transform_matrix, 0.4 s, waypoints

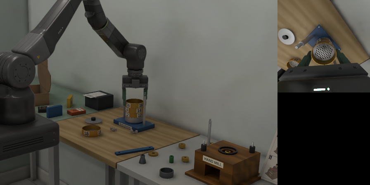R 637 -6 108, 0 0 -100, 79 -62 0, 79. Base. Camera -674 -1419 658, 66 70 -25, 73 -68 3
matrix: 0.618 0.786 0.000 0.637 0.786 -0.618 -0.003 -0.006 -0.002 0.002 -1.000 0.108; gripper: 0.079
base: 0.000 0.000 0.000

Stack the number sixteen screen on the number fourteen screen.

matrix: 0.618 0.786 -0.001 0.637 0.786 -0.618 -0.003 -0.006 -0.003 0.001 -1.000 0.107; gripper: 0.098
